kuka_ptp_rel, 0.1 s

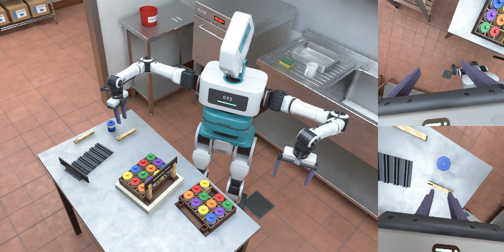R joints 110 113 -98 107 -92 102 -85, 249 -571 127, 1 5 -100, -98 17 0, 42. L joints 115 66 -96 98 103 -106 32, 432 378 249, 0 0 -100, -1 -100 0, 128. Torso joints 398. Base. Camera 1437 205 1406, -69 -22 -69, -33 94 4

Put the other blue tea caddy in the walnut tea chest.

R: PTP_REL {A1 -0.85, A2 -0.66, A3 0.50, A4 -4.37, A5 -0.98, A6 -0.64, A7 -4.06}
